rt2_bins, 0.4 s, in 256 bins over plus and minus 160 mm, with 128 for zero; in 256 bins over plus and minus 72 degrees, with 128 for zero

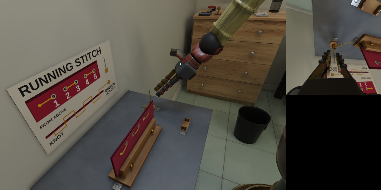R 671 37 100, 60 26 -75, -40 92 0, 18. Camera 394 588 506, 46 -68 -57, -85 -53 -6

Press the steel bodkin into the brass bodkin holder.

0 144 136 112 128 128 128 220
